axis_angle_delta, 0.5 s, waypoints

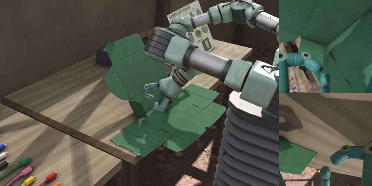R 577 -310 824, -10 -18 -98, 1 -98 18, 84, tips 0 -112 126, 17 9 108, -17 10 108. L 521 77 839, 53 38 -76, -15 -84 -52, 83, tips 0 111 127, 16 -9 108, -16 -10 108. Base. Camera -67 1107 1539, 46 -75 -48, -84 -55 5

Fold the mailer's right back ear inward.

right position: -10.5 2.2 1.3; rotation: 0.15 -0.28 -0.95 19.1; gripper: 8.4; thumb: 0.0 0.0 0.0; index: 0.0 0.0 0.0; middle: 0.0 0.0 0.0
left position: -0.1 0.1 -1.2; rotation: 1.00 -0.05 0.04 3.9; gripper: 8.3; thumb: 0.0 0.0 -0.1; index: 0.0 0.0 0.0; middle: 0.0 0.0 0.0
base: 0.0 0.0 0.0
